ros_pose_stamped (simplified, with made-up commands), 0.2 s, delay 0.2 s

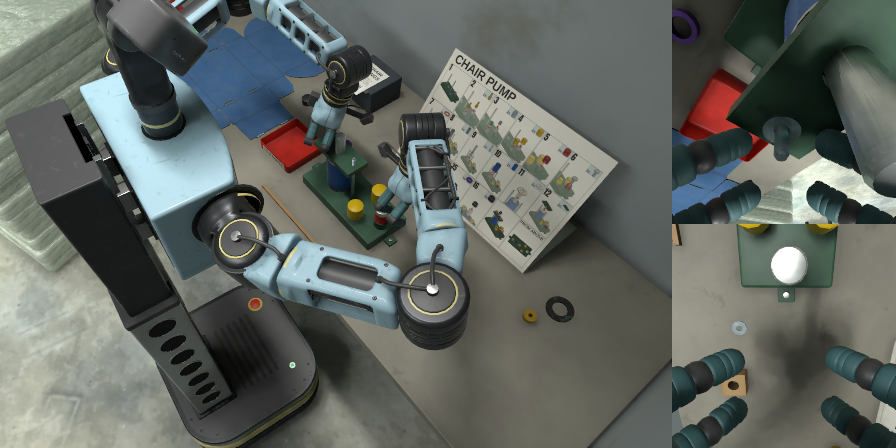R 404 -215 162, 1 0 -100, 100 10 1, 46, tips 19 -30 115, 19 32 117, -19 32 117, -19 -32 117. L 368 66 140, -22 22 -95, -71 -70 0, 33, tips 19 24 108, 19 -25 109, -19 -22 109, -19 22 109. Base. Camera -36 -631 999, 30 46 -83, 84 -54 0
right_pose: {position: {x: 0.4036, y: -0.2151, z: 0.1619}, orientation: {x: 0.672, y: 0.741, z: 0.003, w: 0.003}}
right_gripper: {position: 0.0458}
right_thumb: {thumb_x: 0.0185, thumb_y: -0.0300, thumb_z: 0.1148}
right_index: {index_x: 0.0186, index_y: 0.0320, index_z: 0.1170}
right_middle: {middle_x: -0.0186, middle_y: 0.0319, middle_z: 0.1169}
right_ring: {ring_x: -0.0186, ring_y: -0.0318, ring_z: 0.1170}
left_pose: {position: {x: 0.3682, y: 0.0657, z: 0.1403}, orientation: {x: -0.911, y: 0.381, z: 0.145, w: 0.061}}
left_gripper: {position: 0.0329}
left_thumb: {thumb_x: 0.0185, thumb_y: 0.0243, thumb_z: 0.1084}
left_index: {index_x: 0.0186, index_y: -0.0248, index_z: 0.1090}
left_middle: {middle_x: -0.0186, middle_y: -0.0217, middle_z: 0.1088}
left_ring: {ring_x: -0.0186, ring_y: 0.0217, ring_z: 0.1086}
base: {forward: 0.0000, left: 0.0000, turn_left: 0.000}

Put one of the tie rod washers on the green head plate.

right_pose: {position: {x: 0.3613, y: -0.2450, z: 0.0998}, orientation: {x: 0.668, y: 0.744, z: -0.002, w: -0.002}}
right_gripper: {position: 0.0346}
right_thumb: {thumb_x: 0.0186, thumb_y: -0.0242, thumb_z: 0.1088}
right_index: {index_x: 0.0186, index_y: 0.0257, index_z: 0.1096}
right_middle: {middle_x: -0.0186, middle_y: 0.0256, middle_z: 0.1096}
right_ring: {ring_x: -0.0186, ring_y: -0.0255, ring_z: 0.1096}
left_pose: {position: {x: 0.3723, y: 0.0709, z: 0.1669}, orientation: {x: -0.912, y: 0.382, z: 0.138, w: 0.055}}
left_gripper: {position: 0.0307}
left_thumb: {thumb_x: 0.0185, thumb_y: 0.0234, thumb_z: 0.1095}
left_index: {index_x: 0.0186, index_y: -0.0238, index_z: 0.1080}
left_middle: {middle_x: -0.0186, middle_y: -0.0212, middle_z: 0.1080}
left_ring: {ring_x: -0.0186, ring_y: 0.0209, ring_z: 0.1076}
base: {forward: -0.0001, left: -0.0001, turn_left: 0.000}
